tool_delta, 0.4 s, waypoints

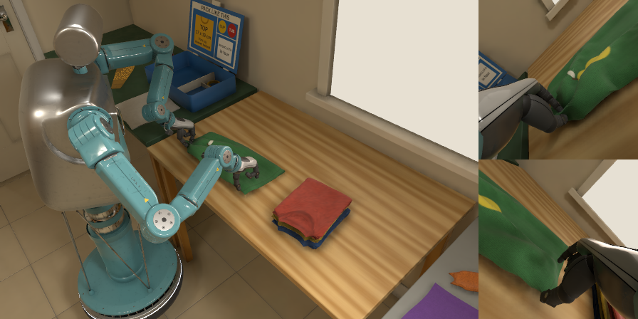R -36 952 1021, 5 100 3, 78 -5 63, 46, tips 15 5 124, 15 89 125, 6 44 74. L -275 960 1274, 0 100 0, -75 0 -66, 0, tips 15 -38 123, 16 -56 124, 7 -44 65. Base. Camera 989, -4 64 77, 100 7 0

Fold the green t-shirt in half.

R500500514499500500501t500500500i500500500m500500500 L500500509500500500510t500510501i499491501m499501506
